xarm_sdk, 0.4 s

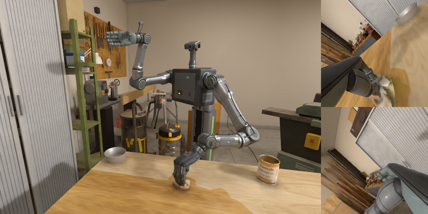R 709 60 843, 59 79 -17, 80 -60 3, 114, tips 18 -13 147, 25 124 148, 5 125 149, -15 125 145, -33 123 122. L 587 509 95, 28 14 -95, -94 26 -24, 0, tips 18 -47 149, 25 -64 151, 5 -61 149, -15 -57 145, -33 -60 130. Camera 1068 1072 645, -53 -82 -22, -84 54 0
right.set_servo_cartesian([709.4, 59.6, 842.5, 171.5, -80.2, 61.6])
right.set_gripper_position(850)
right.move_thumb(17.8, -12.6, 147.0)
right.move_index(25.1, 124.1, 148.4)
right.move_middle(4.7, 124.6, 149.1)
right.move_ring(-14.9, 125.1, 144.7)
right.move_little(-33.4, 122.9, 122.4)
left.set_servo_cartesian([587.3, 509.2, 95.1, -166.0, 11.5, -102.5])
left.set_gripper_position(0)
left.move_thumb(17.7, -47.1, 148.8)
left.move_index(25.0, -63.6, 150.5)
left.move_middle(4.9, -60.5, 149.3)
left.move_ring(-14.7, -57.0, 145.0)
left.move_little(-32.6, -59.7, 129.8)

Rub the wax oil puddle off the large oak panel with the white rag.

right.set_servo_cartesian([708.7, 58.8, 842.9, 171.3, -80.2, 61.9])
left.set_servo_cartesian([546.3, 488.1, 96.0, -166.1, 11.4, -102.4])
left.set_gripper_position(1)
left.move_thumb(23.8, -90.7, 125.5)
left.move_index(22.6, -35.6, 137.3)
left.move_middle(5.8, -48.6, 142.8)
left.move_ring(-14.7, -56.9, 145.0)
left.move_little(-32.7, -59.9, 129.8)
